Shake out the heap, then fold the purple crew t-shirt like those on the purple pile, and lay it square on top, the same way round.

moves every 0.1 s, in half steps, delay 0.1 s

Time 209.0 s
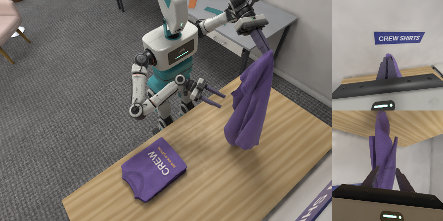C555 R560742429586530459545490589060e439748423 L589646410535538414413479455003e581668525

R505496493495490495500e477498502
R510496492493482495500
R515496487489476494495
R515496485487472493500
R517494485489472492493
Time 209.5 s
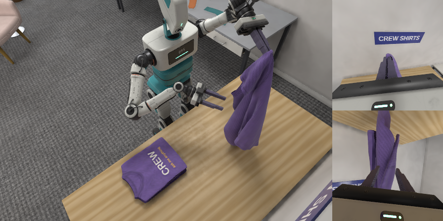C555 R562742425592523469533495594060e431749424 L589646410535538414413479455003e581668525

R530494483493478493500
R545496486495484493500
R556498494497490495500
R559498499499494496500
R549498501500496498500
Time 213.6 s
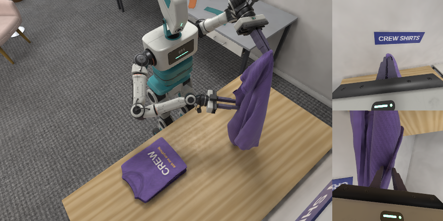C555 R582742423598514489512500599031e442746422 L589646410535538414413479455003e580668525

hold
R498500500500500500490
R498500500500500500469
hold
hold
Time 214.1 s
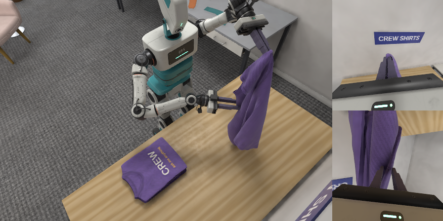C555 R582742423598514489512500599030e443746422 L589646410535538414413479455003e580668525

hold
hold
hold
hold
hold
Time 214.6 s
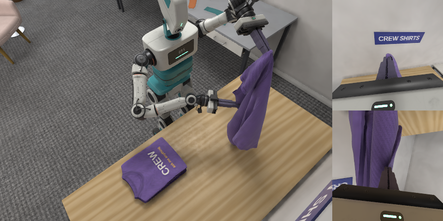C555 R582742423598514489512500599002e443746422 L589646410535538414413479455003e581668525

hold
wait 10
R495500503506502501500
R490500508514504503500 L500500500500500500500
R483498515522508504500
R478496520528510505500 L498500498
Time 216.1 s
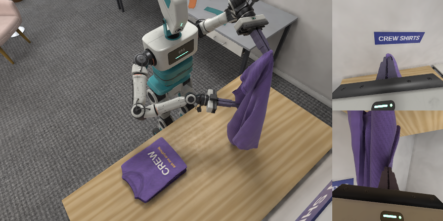C555 R581742424598516487514493599002e442747423 L589646410535538414413479455003e580668525

R474492521531510506500 L499500496502500502500
R473488523531510506500 L497500495
R471484523531510506500 L497498495
R471480525529510506500 L497498495500500500500
R471476525529510506500 L499500494
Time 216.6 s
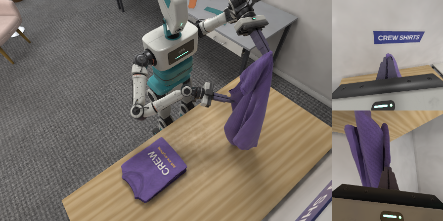C555 R574740430596525484523469592002e441748423 L589646409535539415413479455003e579668523

R470476527531508506500 L498500491502500502500
R468474527531508506500 L498500491
R467470526531510506500 L496498491
R468468529529510506500 L496500491500500500500
R468468529529510508500 L496500491
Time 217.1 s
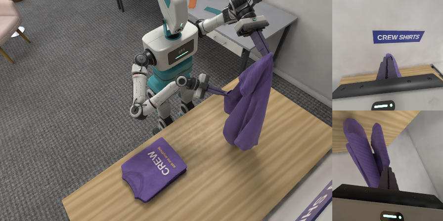C555 R565732437592535484535444575002e443743421 L588647407534540415413479455003e575668520

R464468528529508508500 L498500489500502502500
R461466531529506510500 L496500489
R459458535521500516500 L494502487501502504500
R454448540514492523500 L493504482
R451444542512488525500 L491506482499502504500
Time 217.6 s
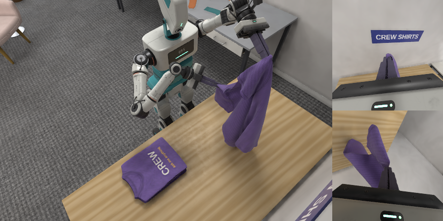C555 R555723445588547489544432559002e445735419 L587647404532542415413477456003e571668518

R452440540512488523500 L491508482499502504500
R454438538510490520500 L494510480499502504500
R456436536510490520500 L494512480499502504500
R457434535510490520500 L491512482499502504500
R457432533510492520500 L491510482499502504500
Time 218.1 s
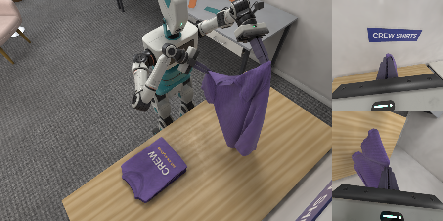C555 R541704456575566504552437557002e453712418 L585650398529543414413474458003e566669513

R460430529510492520500e508418514 L489510482499502504500
R463428525511492518500e488412518 L489510484499502504500
R465424522512494514500e484416521 L489512484499502504500
R466424520510496512500e483420527 L488512486499502504500
R468424520510494512500e484422532 L488512486499502504500
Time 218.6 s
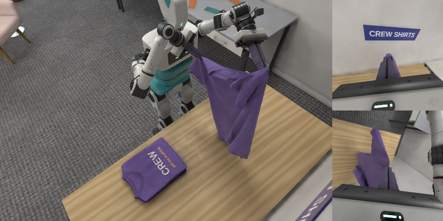C555 R531684463563576516559441555002e451689423 L582653394525544414413471460003e561671510

R468422518512494512500e481422537 L490514486499502504500
R471420515512496512500e486422542 L490514486499502504500
R475422514510496510500e493428548 L488514486
R482436511507498507500e496440544 L490510490500502502500
R485452505505498505500e498456534 L493506495
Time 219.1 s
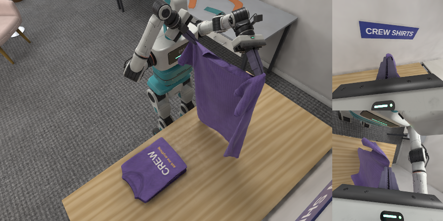C555 R523665467553581526562442553002e449673432 L579657390523545413413468461003e559672508

R493474503e498476520 L498504498
R500494500502500502500e499492506
Re500498500
hold
hold
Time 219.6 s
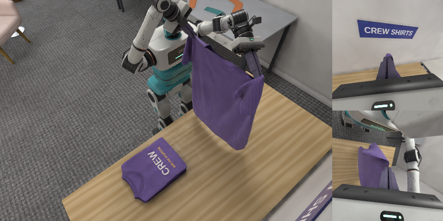C555 R522659468550582528564443552002e448667437 L578658390522545413413468462003e561673508

hold
hold
hold
hold
hold
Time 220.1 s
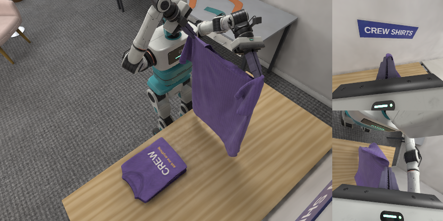C555 R522659468550582528564443552002e448667437 L578658390522545413413468462003e561673508

hold
hold
hold
hold
hold
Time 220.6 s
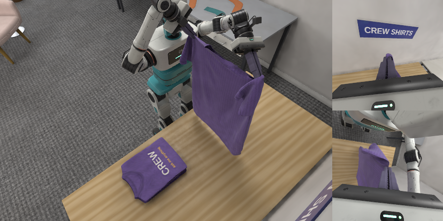C555 R522659468550582528564443552002e448667437 L578658390522545413413468462003e560673508

hold
hold
hold
hold
hold
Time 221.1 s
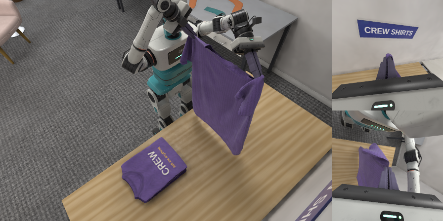C555 R522659468550582528564443552002e448667437 L578658390522545413413468462003e560673508

hold
hold
hold
hold
hold
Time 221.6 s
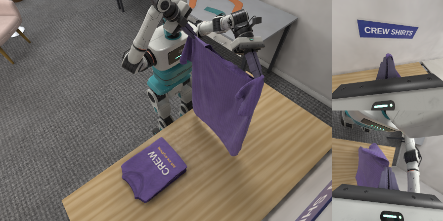C555 R522659468550582528564443552002e448667437 L578658390522545413413468462003e560673508

hold
hold
hold
hold
hold
hold
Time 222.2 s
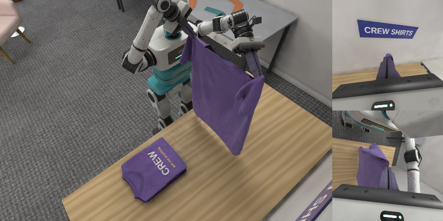C555 R522659468550582528564443552002e448667437 L578658390522545413413468462003e560673508

hold
hold
hold
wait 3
R500498502 L504498501 B500500499
L504498503 B500500497
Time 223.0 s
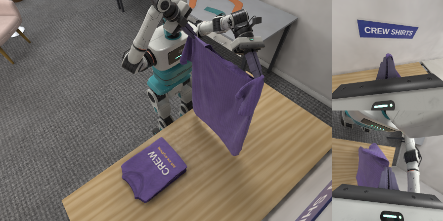C555 R522659468550582528564443552002e448667437 L579658390522545413413468462003e560673508

R501500504 L503500505 B501500495
R501500506500498500500 L505500505500498502500 B502500492
R503500507 L511500508 B502500490
R503500507500496500500 L512500512500496500500 B502500488
R506500509500496500500 L515500517 B503500487
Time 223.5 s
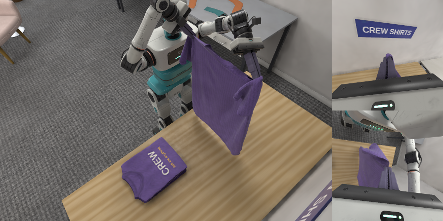C555 R521659467551582527565443551002e447666438 L577658388520545413413468463003e564673507

R508498512500496500500 L521498520500496500500 B503500485
R510500512500496500500 L526500521500494500500 B503500483
R510500514500494500500 L526500523500494500500 B504500481
R509500516500494500500 L528498526498494500500 B504500480
R513498515502494500500 L533500529500494500500 B504500479
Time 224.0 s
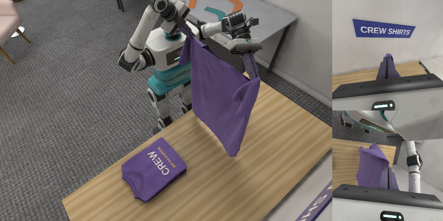C555 R519659467551582526565443550002e443666440 L574658387519545413412468464003e574673505

R515498517500492500500 L537502531500492500500 B505500478
R515500519500490500500 L538500534500492502500 B505500477
R517500519500492500500 L541500532500492502500 B505500477
R517500519500492500500 L542498535500492500500 B505500477
R516500521500490500500 L542498536500490500500 B505500476
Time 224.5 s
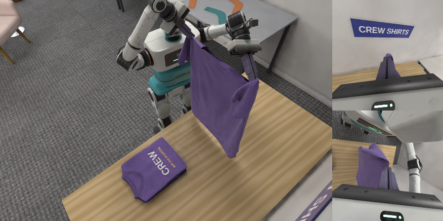C555 R519659467551582526566443549002e441665442 L573658386518545412412468465003e583673501

R517500519500490500500 L544500537500490500500 B505500476
R517500517502492500500 L542500535500490500500 B505499477
R517498517502492500500 L544500535500490500500 B504499477
R517500519500490500500 L544500535500492500500e531496530 B504500478
R518500522500490500500 L544500537500492500500 B504500478
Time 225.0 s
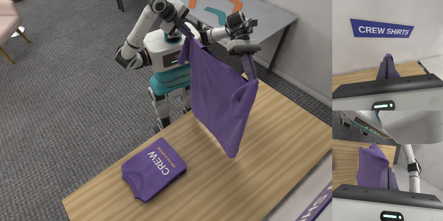C555 R519659466551582526566443549002e440664444 L572658386518545413412468465003e589673498

R521500520500492500500 L544498535500492500500 B504500480
R517500516500492500500 L541500530500492500500 B504500481
R513498515500492500500 L537500529500492500500 B504500482
R513498515500494500500 L535502529500492500500 B504500484
R514500513500494500500 L534500527500492500500 B503500486
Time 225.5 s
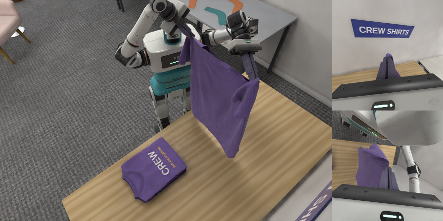C555 R519659467551582526566443550002e440664448 L574658387519545413412468465003e596673495

R514500513500494500500 L532498522500492500500 B502500487
R512500510500494500500 L529498520500494500500 B502500489
R508500510500494500500 L523500519500496500500 B502500492
R509500508 L521500516500496500500 B501500494
R507500505500498500500 L518500512500496500500 B501500496
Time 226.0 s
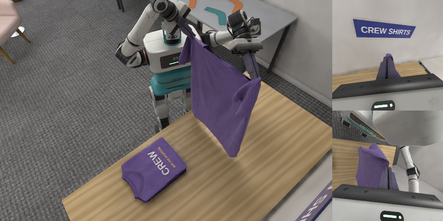C555 R520659467551582527565443551002e440663449 L576658388520545413413468463003e599674494

R505498505500498500500 L513498509
R504498503 L509500506498498500500
R504500503500498500500 L507500503
L506500501500498502500
L502500500
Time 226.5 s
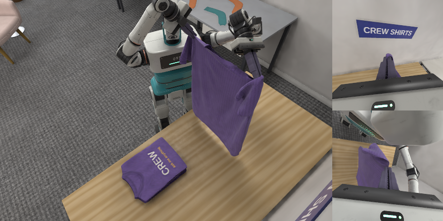C555 R521659468551582527564443552002e441663450 L578658389521545413413468462003e600674494

hold
hold
R500500500
hold
hold
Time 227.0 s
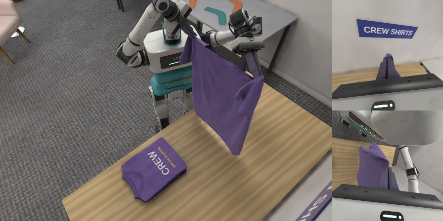C555 R521659468551582527564443552002e441663449 L578658389521545413413467462003e600674494

L500500500
hold
hold
hold
hold
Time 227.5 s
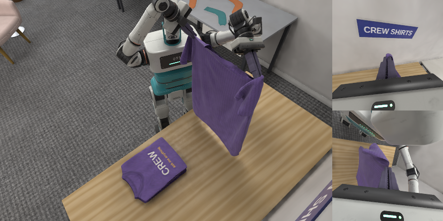C555 R521659468551582527564443552002e441663449 L578658389521545413413467462003e600674494

R498480498499504475500 L498480498496500499500
R495454495496508455500 L495456493492500499500
R482424486499506465500 L483426484492500499500
R480410478 L478410477
R491472484 L491470482
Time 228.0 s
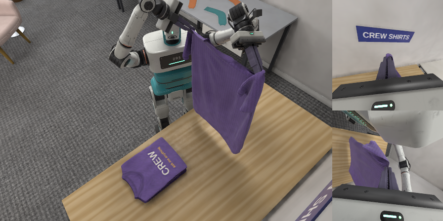C555 R519645464568569524552431550002e435663450 L575644386521542412413467463003e590668491

R501558492498500500500 L504558491
R504604491 L508608489
R496550491 L500554488
R487458493 L490462490
R480400496 L483400495
